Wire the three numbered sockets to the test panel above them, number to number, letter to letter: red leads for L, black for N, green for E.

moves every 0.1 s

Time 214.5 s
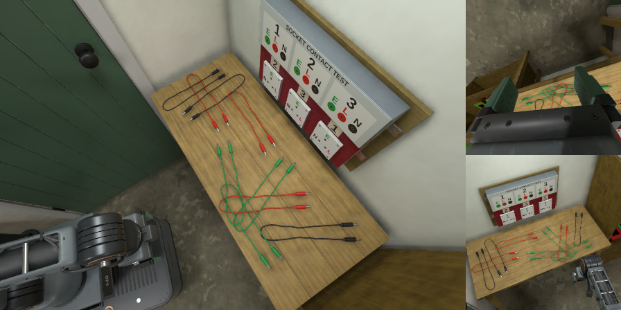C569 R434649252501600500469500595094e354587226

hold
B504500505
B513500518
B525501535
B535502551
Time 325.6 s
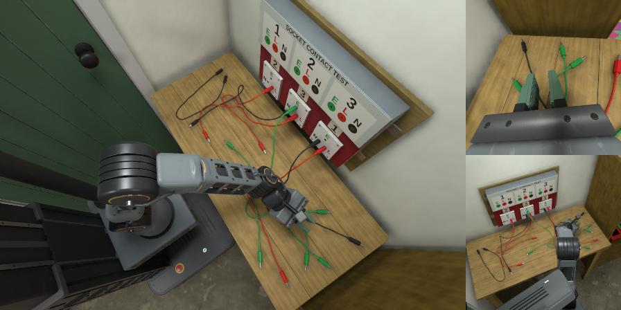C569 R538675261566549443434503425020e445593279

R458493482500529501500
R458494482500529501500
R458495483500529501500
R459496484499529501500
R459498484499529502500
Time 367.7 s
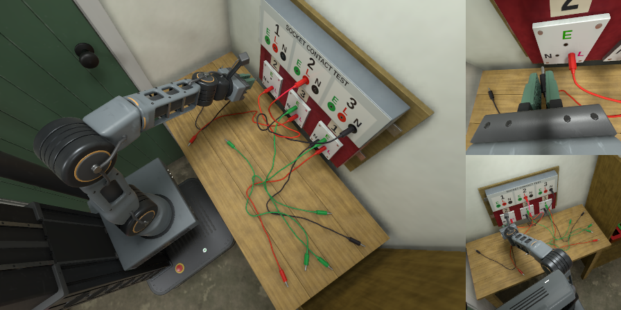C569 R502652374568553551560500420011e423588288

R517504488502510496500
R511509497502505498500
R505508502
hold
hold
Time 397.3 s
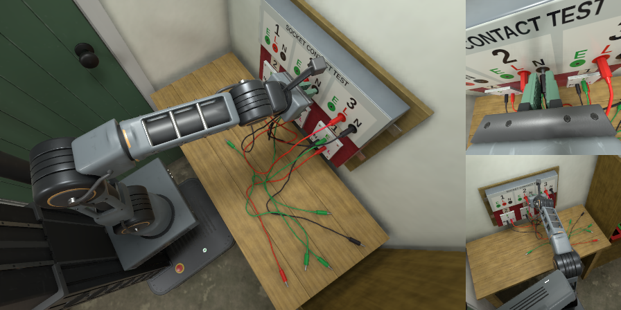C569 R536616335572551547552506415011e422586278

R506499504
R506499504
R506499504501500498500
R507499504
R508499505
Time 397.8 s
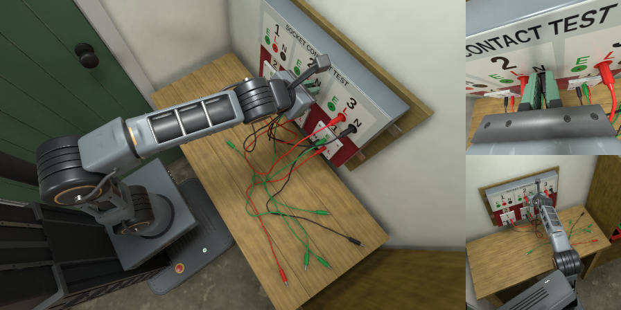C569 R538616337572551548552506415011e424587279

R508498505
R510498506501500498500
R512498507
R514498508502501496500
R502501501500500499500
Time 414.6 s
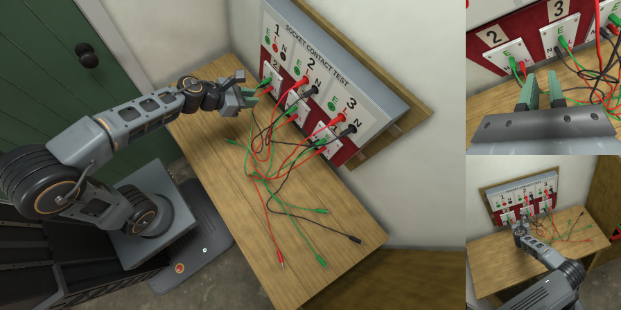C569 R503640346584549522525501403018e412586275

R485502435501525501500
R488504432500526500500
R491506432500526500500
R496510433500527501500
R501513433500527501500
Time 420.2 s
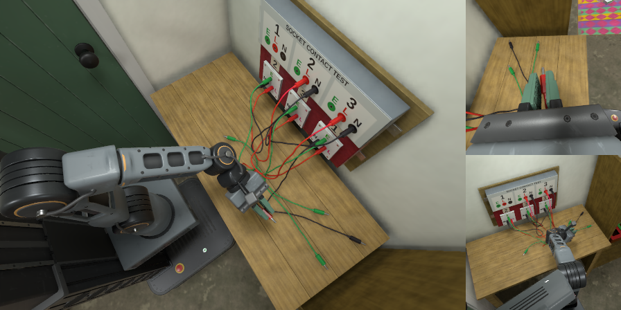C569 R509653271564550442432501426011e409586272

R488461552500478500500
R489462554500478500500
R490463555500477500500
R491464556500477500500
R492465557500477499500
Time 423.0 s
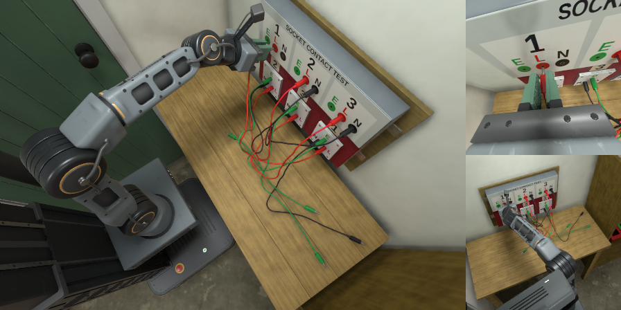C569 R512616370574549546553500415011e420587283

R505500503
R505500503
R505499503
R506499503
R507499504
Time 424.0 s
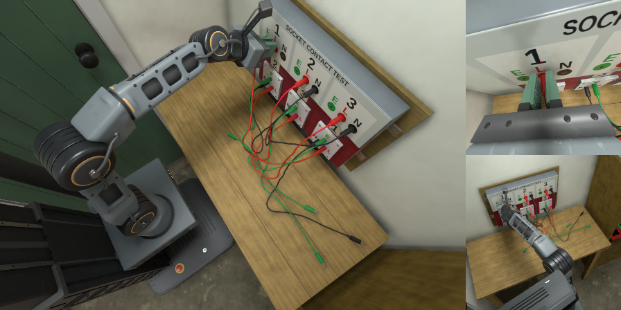C569 R516616373574550546553500415011e423588287

R511498506
R513498507502500497500
R502502501500500500500
R502500501501500499500
hold
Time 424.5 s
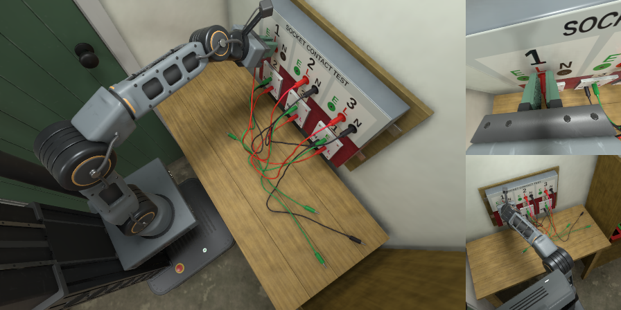C569 R516616373573550546553500415011e423588287

hold
hold
hold
R501500500500500500500
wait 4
R500500500
hold
hold
hold
R500500500500500500510
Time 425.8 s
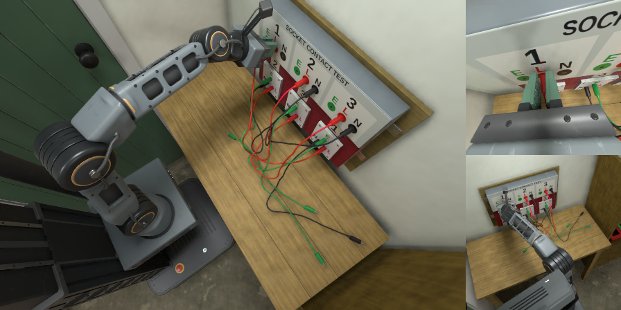C569 R516616373573550546553500415011e423588286

R500500500500500500507
hold
hold
hold
hold
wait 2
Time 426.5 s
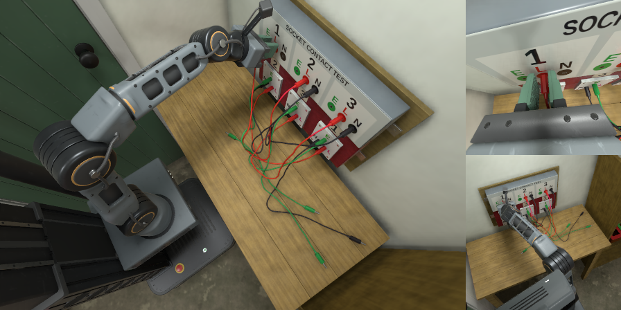C569 R516616373573550546553500415018e423588286

R492495496501499498500
R482493492501497497500
R469498488502493495500
R461510484502489493500
R457523481503484491500
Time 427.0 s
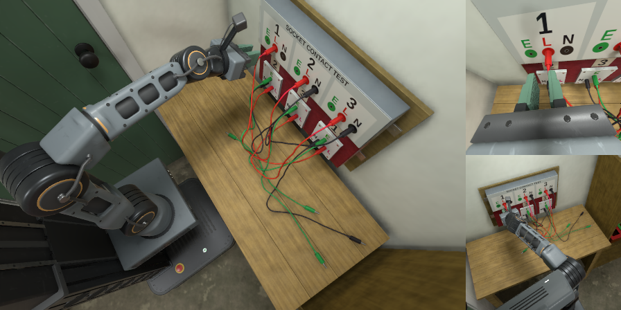C569 R501618366571541557563498423018e413586276

R459531480503480491500
R469531483502480494500
R479527487501483497500
R484525490499484499500
R484525488498482499500
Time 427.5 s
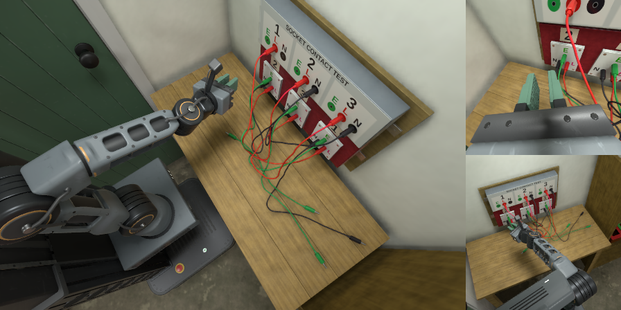C569 R487633357551534579585492449018e402586265

R484529484498478500500
R484533481497474501500
R486534480496473501500
R488533480495473502500
R490534481494473503500
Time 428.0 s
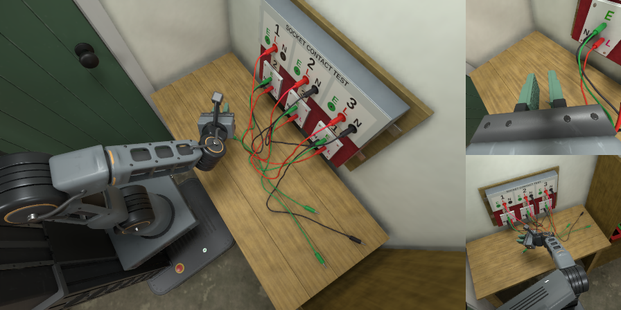C569 R479651346507541591600493495018e407586271

R494537482494473503500
R499541484494473503500
R506544488494476503500
R515545495495483502500
R521540503497491501500
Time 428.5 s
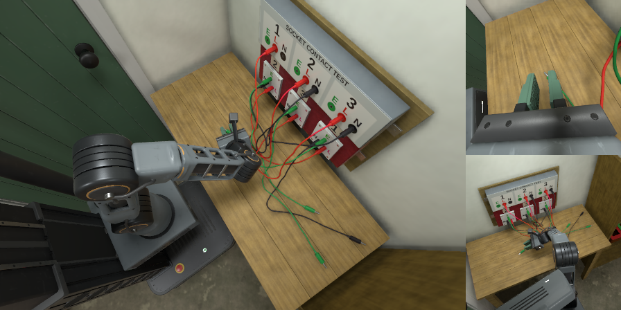C569 R482674340469550581593499536018e436590281

R522528508
R517515508
R509505505
hold
hold
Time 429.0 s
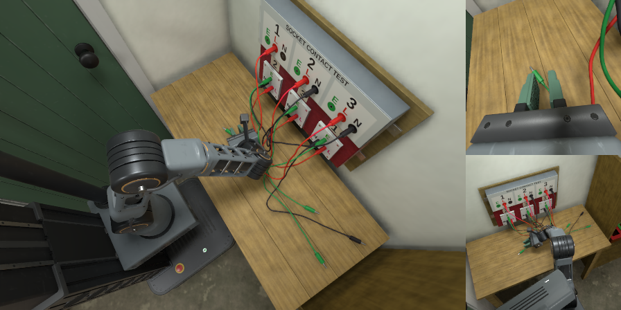C569 R488680343468550580593500537018e447595285

hold
R500500500
hold
R499500500500500500509
R493503506
R486507514500499500500
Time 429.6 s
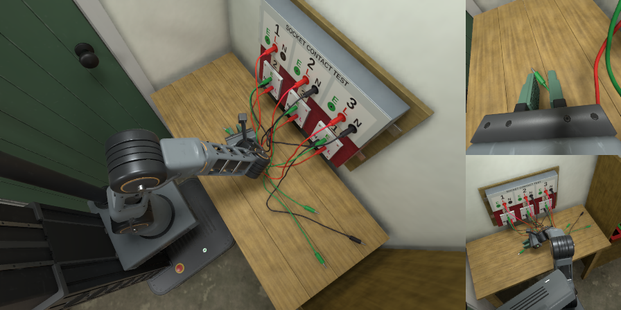C569 R486681345468550580593499537018e446595285

R485514517500497500500
R486521514500495501500
R492521508
R497516502
R499509500
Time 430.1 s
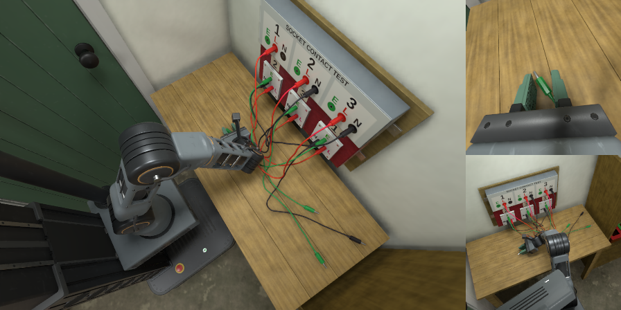C569 R481690350464550579591500542027e450598290

hold
hold
hold
hold
R500502500500500500473
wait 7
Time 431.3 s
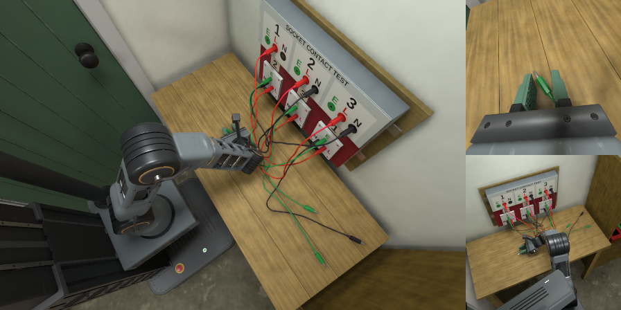C569 R481690350464549579591500542024e451598290

hold
R501502501
hold
hold
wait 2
R500490501
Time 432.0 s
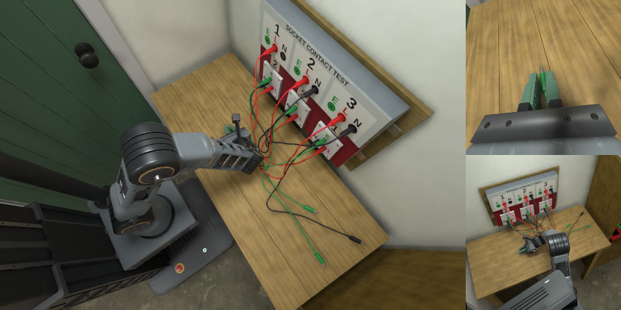C569 R481690350464549579591500542012e451598290

R498476500500503499500
R495460497502510498500
R493451495505517497500
R496448494506522496500
R501449493507526496500
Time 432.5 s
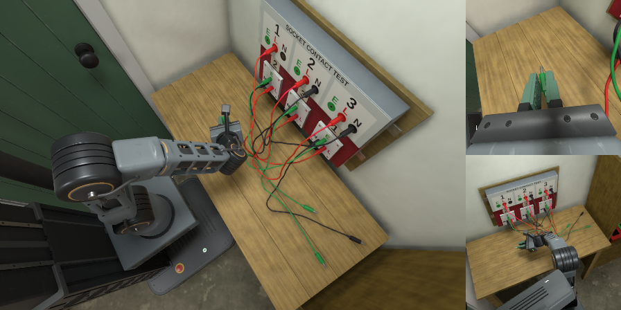C569 R479666348490545589599493514012e429588281

R505451493507528496500
R507453493507528495500
R511456494507528495500
R514457494506529496500
R517456494506529497500
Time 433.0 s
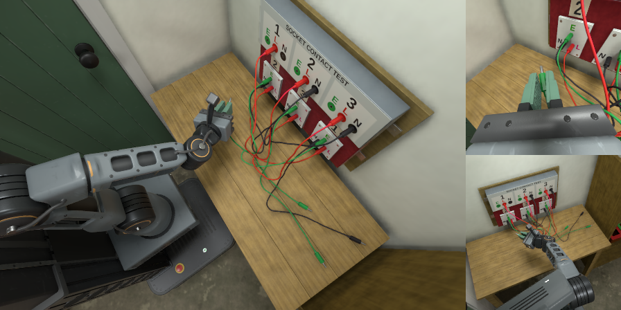C569 R485640344542532585591487460012e399587267

R519457494505528497500
R518467495503522500500
R517475497501516501500
R518478499501514502500
R519478499501514502500
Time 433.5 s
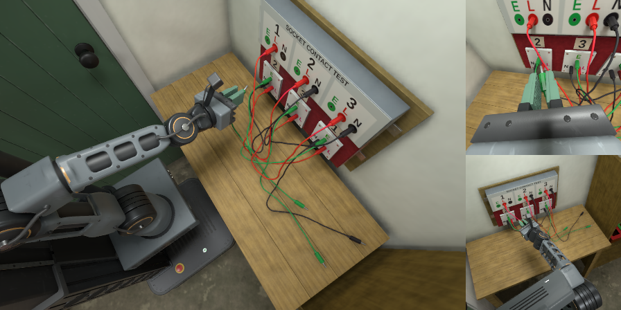C569 R494624343570529566570491429012e394589260

R530475501500516505500
R545472504498519510500
R551478506497516514500
R548486507498511514500
R538497506499507510500
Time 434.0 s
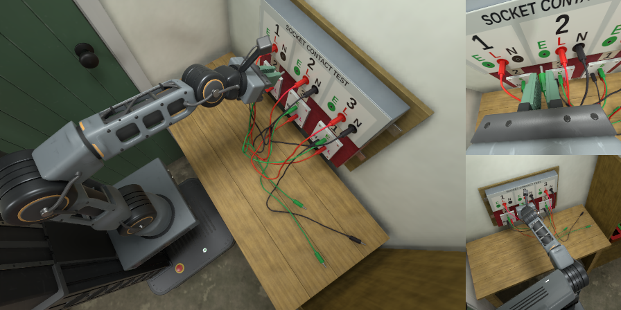C569 R517613347577546544550500413012e410586272

R524507505499503505500
R512507503
R504503501
hold
hold
R501500500
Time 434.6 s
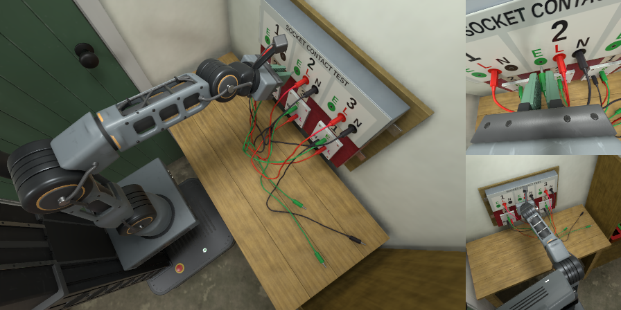C569 R522616348576549543548501413012e416586277

R503501501500501501500
R504501502
R505501503499501501500
R505500502
R505501503
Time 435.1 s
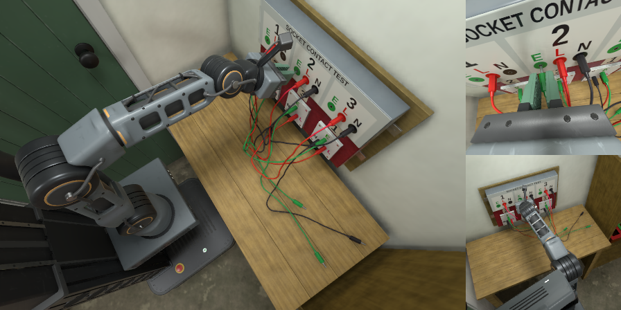C569 R524616349576550541547501412012e418586278

R505500503
R505499503
R505500502
R506500503
R508500504501500499500
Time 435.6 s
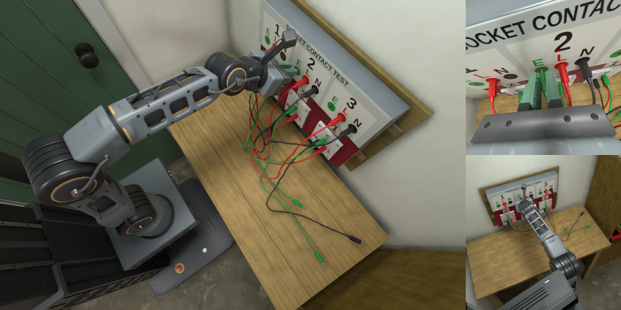C569 R526616351576551541547500412012e420586280

R508500504
R508499504
R509499505501500498500
R511499505
R513499506
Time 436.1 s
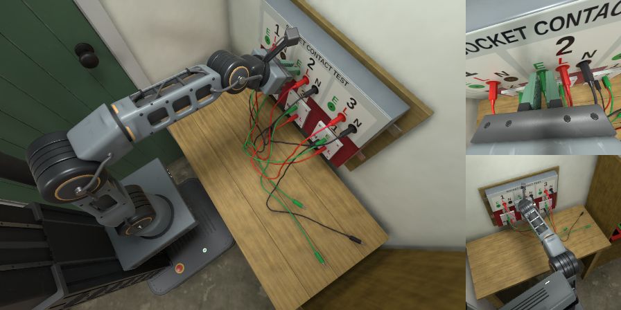C569 R527616351575551541547501412012e422587281

R514499507502500497500
R515499507
R516499507502500496500
R503501501500500499500
hold
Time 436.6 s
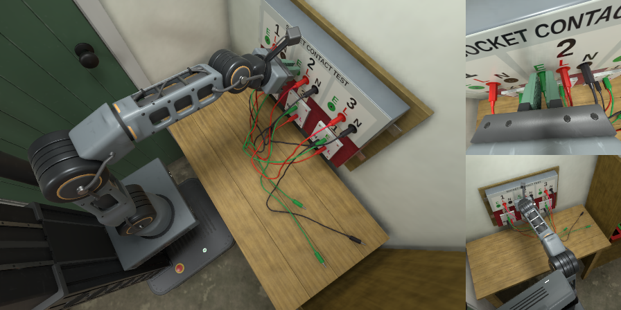C569 R528616352575551541548500412012e422587281

hold
hold
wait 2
R501500500500500500500
hold
hold
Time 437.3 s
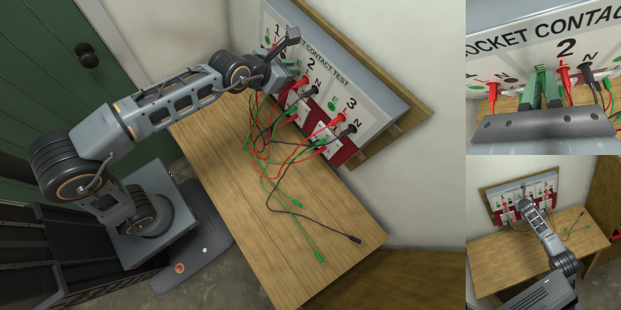C569 R528616352575551541548500412012e422587281

hold
R500500500
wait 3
R500500500500500500510
R500500500500500500507
hold
hold
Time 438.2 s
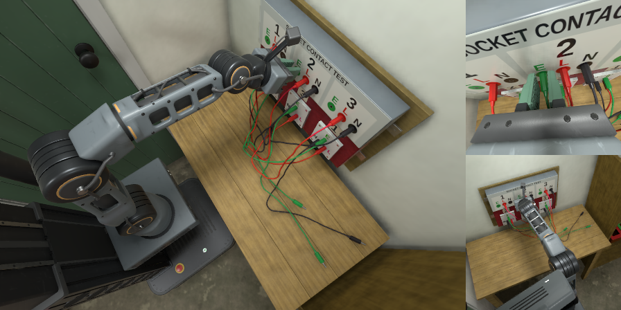C569 R528616352575551541548500412021e422587281

hold
hold
hold
hold
R494495494501501498500
R487490487501502498500
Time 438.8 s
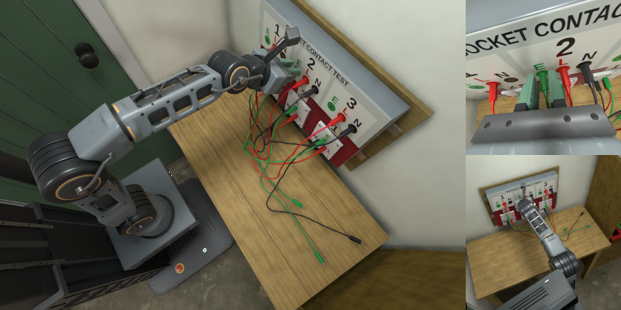C569 R527616351576550541547500412019e420586280

R479492474501505498500
R476499462501508497500
R477506449501510495500
R481512442500512495500
R488519439500514496500
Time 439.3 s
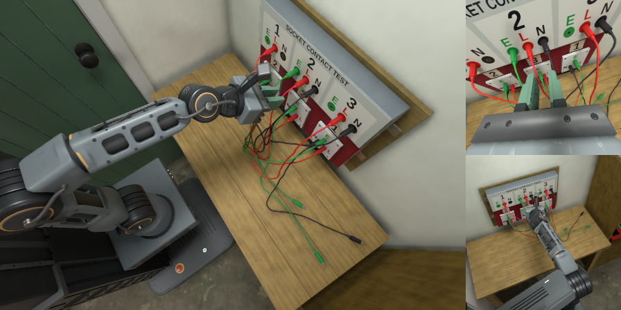C569 R516616328585543530533499406019e402586268

R494523440500514496500
R500528442500514497500
R504531445500514499500
R509533450500513501500
R512534456500511502500
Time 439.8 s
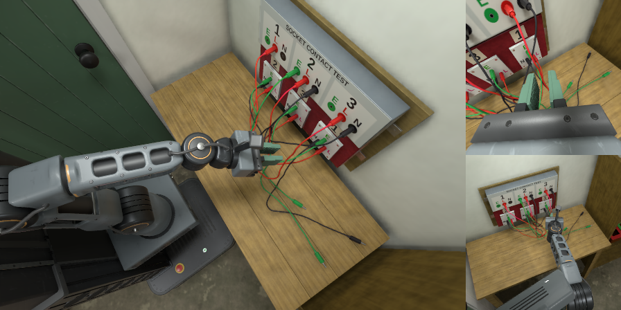C569 R517631298591540508509499400019e394588267

R515535461500510503500
R517536464500509504500
R518538467500508504500
R518542470500508504500
R519549475500508504500
